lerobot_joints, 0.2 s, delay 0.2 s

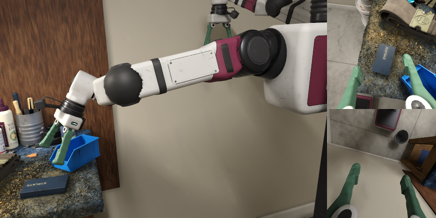R joints 113 5 7 -156 115 -158, 527 19 370, 0 0 -100, 0 100 0, 100. L joints -15 82 94 50 -83 -61, 276 684 116, -9 52 -85, 92 36 12, 100. Torso joints 830. Camera -473 586 421, 92 -29 -27, -31 -95 -4
{"right_j1.pos": 113.0, "right_j2.pos": 5.3, "right_j3.pos": 7.4, "right_j4.pos": -156.3, "right_j5.pos": 114.5, "right_j6.pos": -157.9, "right_grip.pos": 100, "left_j1.pos": -14.9, "left_j2.pos": 81.9, "left_j3.pos": 94.1, "left_j4.pos": 49.8, "left_j5.pos": -83.2, "left_j6.pos": -61.3, "left_grip.pos": 100, "t1.pos": 830.1}

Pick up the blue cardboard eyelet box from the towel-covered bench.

{"right_j1.pos": 113.4, "right_j2.pos": 5.3, "right_j3.pos": 6.6, "right_j4.pos": -156.3, "right_j5.pos": 114.1, "right_j6.pos": -158.1, "right_grip.pos": 100, "left_j1.pos": -23.9, "left_j2.pos": 82.8, "left_j3.pos": 102.5, "left_j4.pos": 39.8, "left_j5.pos": -77.7, "left_j6.pos": -65.5, "left_grip.pos": 100, "t1.pos": 830.1}
